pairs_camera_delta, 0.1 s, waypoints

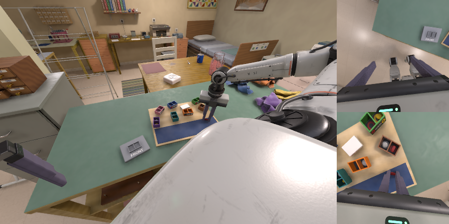R 219 37 645, 0 73 69, 95 21 -22, 19. L -280 181 203, 0 73 68, 66 -51 54, 128. Base. Head -48 43. Camera 495, 0 -73 -68

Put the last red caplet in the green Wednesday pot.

R: position x=-10 y=-35 z=+8 rotation rx=+0.0 ry=+5.1 rz=+4.8 grip=-2 | L: position x=+0 y=+0 z=+0 | base forward=+0 left=+0 turn_left=+0.0 | head pan=+0.1 tilt=+0.0
